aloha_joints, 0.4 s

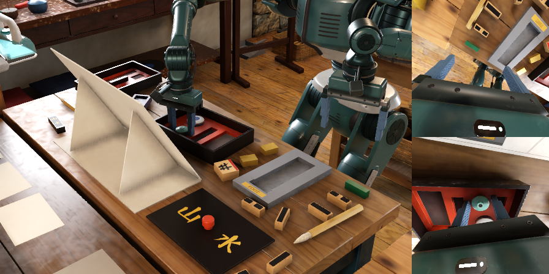R joints 96 12 -114 71 -77 71 27, 532 -51 27, 0 0 -100, 49 -87 0, 48. L joints 107 86 -94 124 -82 100 -113, 333 370 170, 0 0 -100, 47 -88 0, 110. Torso joints 395. Base. Camera 1111 1068 745, -43 -74 -51, -86 52 -2
[1.869, 1.504, -1.634, 2.163, -1.428, 1.752, -1.981, 1.00, 1.669, 0.203, -1.990, 1.236, -1.338, 1.235, 0.463, 0.43, 0.395, 0.000, 0.000, 0.000]

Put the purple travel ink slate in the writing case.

[1.870, 1.504, -1.634, 2.163, -1.427, 1.753, -1.980, 1.00, 1.760, 0.222, -1.977, 1.272, -1.278, 1.291, 0.459, 0.43, 0.394, 0.000, 0.000, 0.000]
